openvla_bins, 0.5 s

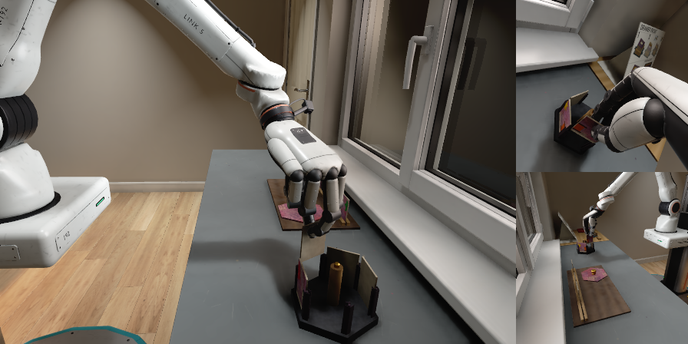R 104 96 579, 2 96 27, 57 21 -80, 0, tips 21 56 176, 33 76 178, 8 76 178, -14 60 80, -31 59 72. Base. Camera 1145, 2 -95 -32

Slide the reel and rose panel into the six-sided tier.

128 135 130 128 126 128 0 128 128 128 128 128 128 128 128 128 128 128 128 128 128 128 128 128 128
